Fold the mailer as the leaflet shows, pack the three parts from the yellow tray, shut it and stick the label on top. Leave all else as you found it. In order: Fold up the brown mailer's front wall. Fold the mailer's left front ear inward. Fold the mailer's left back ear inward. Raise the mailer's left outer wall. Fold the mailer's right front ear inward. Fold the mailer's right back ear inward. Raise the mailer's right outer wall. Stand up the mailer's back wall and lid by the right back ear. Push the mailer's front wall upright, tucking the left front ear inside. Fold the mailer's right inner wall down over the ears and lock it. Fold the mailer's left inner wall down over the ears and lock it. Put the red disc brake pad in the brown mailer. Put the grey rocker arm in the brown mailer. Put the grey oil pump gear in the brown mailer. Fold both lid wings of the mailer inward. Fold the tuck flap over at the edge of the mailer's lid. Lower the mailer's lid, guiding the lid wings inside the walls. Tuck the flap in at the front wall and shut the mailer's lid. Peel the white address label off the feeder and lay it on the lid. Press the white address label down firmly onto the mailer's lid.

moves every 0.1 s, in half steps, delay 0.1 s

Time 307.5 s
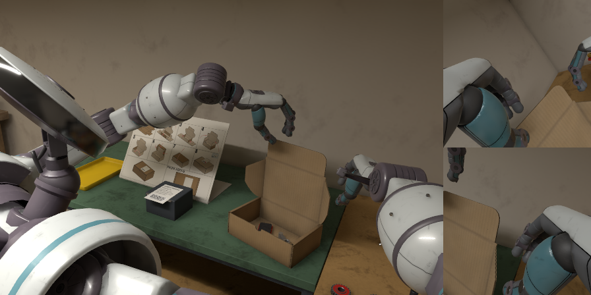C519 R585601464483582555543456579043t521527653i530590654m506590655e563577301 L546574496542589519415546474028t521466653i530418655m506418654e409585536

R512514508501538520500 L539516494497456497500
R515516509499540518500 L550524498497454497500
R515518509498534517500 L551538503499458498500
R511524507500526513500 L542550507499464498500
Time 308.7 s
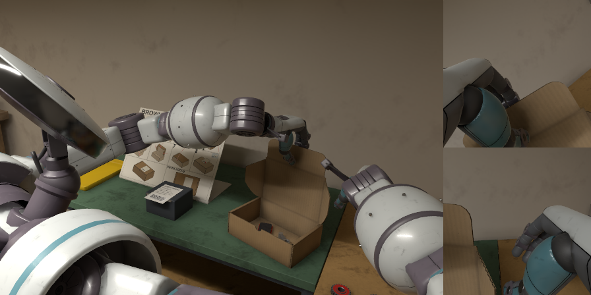C519 R589607467488578561576468556043t521527653i530590654m506590655e564575303 L559589496533588533437547438028t521466653i530418655m506418654e433585526

Le494490502
Le490470503
Le483444504
Le478430502
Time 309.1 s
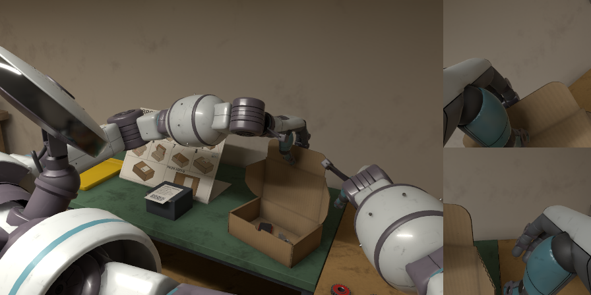C519 R589607467488579561576468556043t521527653i530590654m506590655e564574303 L559589496533588533437547439028t521466653i530418655m506418654e432583526

Le479428499
Re500500500 Le482432497
Le484434493
Le486432489
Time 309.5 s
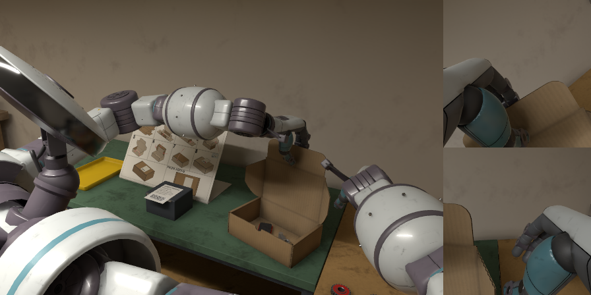C519 R589607467488579561576468556043t521527653i530590654m506590655e564574303 L559589496533588533437547439028t521466653i530418655m506418654e428568526

Le486432486
Le483434485
L498496501
hold
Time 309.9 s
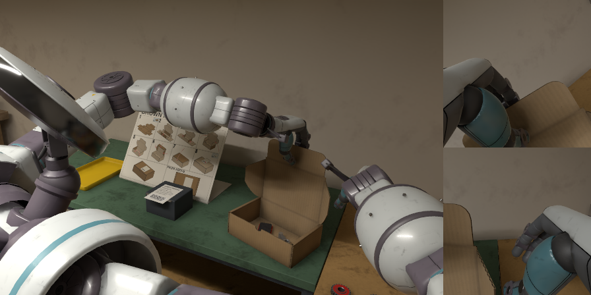C519 R589607467488578561576468556043t521527653i530590654m506590655e564575303 L559589496533588533437547439028t521466653i530418655m506418654e425554523

hold
L500502500500500497500
L494502492513498487500e500494497
L487502484524496476500t500494499i500504499m500502499
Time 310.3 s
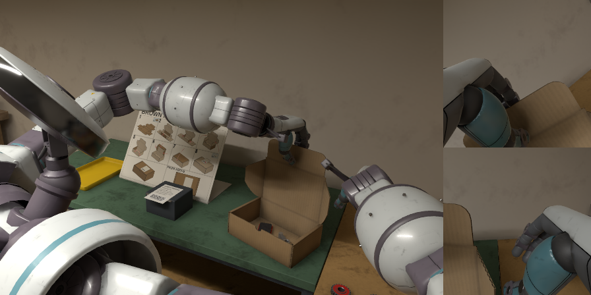C519 R589607467488579561576468556043t521527653i530590654m506590655e564575303 L559589497535587534438549439028t521466653i530418655m506418654e424553523

L482504478532496469500t500498500i500501500m500501500
L478506476533498468500t500496500i500504500m500504500e508512501
L468504467535500467500t500497500m500504500e512506496
L456502456535500467500t500496500i500505500m500505500e517502492
